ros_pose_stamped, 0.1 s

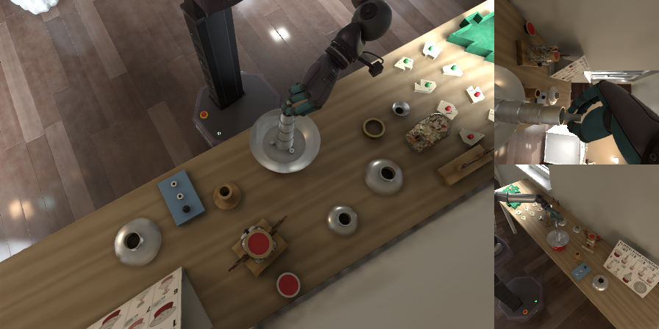R 559 -143 1157, -46 -55 -69, 67 -73 13, 9, tips 15 32 124, 24 57 126, 6 55 125, -10 43 56, -22 42 50. Base. Camera 812 -409 1776, -30 15 -94, 60 80 -7
pose: {position: {x: 0.5593, y: -0.1429, z: 1.1571}, orientation: {x: 0.866, y: 0.310, z: -0.339, w: 0.198}}
gripper: {position: 0.0090}
thumb: {thumb_x: 0.0146, thumb_y: 0.0321, thumb_z: 0.1243}
index: {index_x: 0.0240, index_y: 0.0574, index_z: 0.1259}
middle: {middle_x: 0.0058, middle_y: 0.0547, middle_z: 0.1253}
ring: {ring_x: -0.0099, ring_y: 0.0433, ring_z: 0.0558}
little: {little_x: -0.0218, little_y: 0.0417, little_z: 0.0505}
base: {forward: 0.0000, left: 0.0000, turn_left: 0.000}

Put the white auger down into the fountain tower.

pose: {position: {x: 0.5648, y: -0.1382, z: 1.1642}, orientation: {x: 0.866, y: 0.310, z: -0.339, w: 0.198}}
gripper: {position: 0.0354}
thumb: {thumb_x: 0.0151, thumb_y: 0.0165, thumb_z: 0.1243}
index: {index_x: 0.0240, index_y: 0.0745, index_z: 0.1255}
middle: {middle_x: 0.0058, middle_y: 0.0723, middle_z: 0.1249}
ring: {ring_x: -0.0099, ring_y: 0.0428, ring_z: 0.0588}
little: {little_x: -0.0213, little_y: 0.0402, little_z: 0.0535}
